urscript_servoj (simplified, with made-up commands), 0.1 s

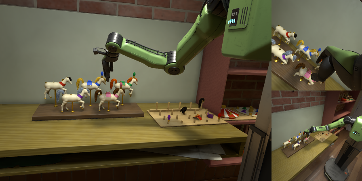R joints 12 46 100 -101 69, 463 -529 225, -2 -17 -98, 25 -95 16, 25, tips 15 19 124, 15 75 125, 6 43 74, -10 41 66. Torso joints 811. Base. Camera 401 455 412, -9 -96 -25, -99 8 7
servoj([0.2134, 0.7960, 1.7405, -1.7544, 1.2066])
rq_move(188)
set_thumb([0.015, 0.019, 0.124])
set_index([0.015, 0.075, 0.125])
set_middle([0.006, 0.043, 0.074])
set_ring([-0.010, 0.041, 0.066])
set_torso([0.811])
set_base([0.000, 0.000, 0.0000])

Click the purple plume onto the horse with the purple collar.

servoj([0.2162, 0.7930, 1.7387, -1.7543, 1.2040])
rq_move(189)
set_index([0.015, 0.074, 0.125])
set_middle([0.006, 0.043, 0.073])
set_base([-0.059, 0.001, -0.0387])
